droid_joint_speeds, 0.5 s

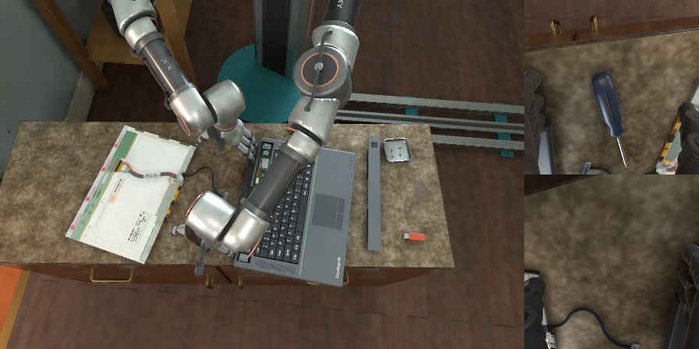R joints 81 -18 -110 46 -88 76 135, 515 164 676, 2 -8 -100, -35 93 -8, 126, tips 0 -76 145, 23 74 147, 0 74 147, -23 76 146. L joints 78 20 -102 26 -69 67 -69, 758 252 685, 9 -19 -98, 32 -92 21, 126, tips 0 76 145, 23 -74 147, 0 -74 146, -23 -76 146. Torso joints 559. Base. Camera 840 472 1568, -32 -19 -93, -50 87 -1

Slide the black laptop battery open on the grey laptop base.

[0.01, 0.02, 0.00, 0.14, 0.02, 0.02, 0.76, 0.00, 0.000, 0.000, 0.000, 0.000, 0.002, -0.001, 0.000, 0.000, 0.000, 0.000, 0.000, 0.000, 0.01, -0.01, -0.02, -0.06, -0.03, -0.10, 0.61, 0.00, 0.000, 0.000, 0.000, 0.000, 0.000, 0.000, 0.000, 0.000, 0.000, 0.000, 0.002, 0.001, 0.000, 0.000, 0.000, 0.000]
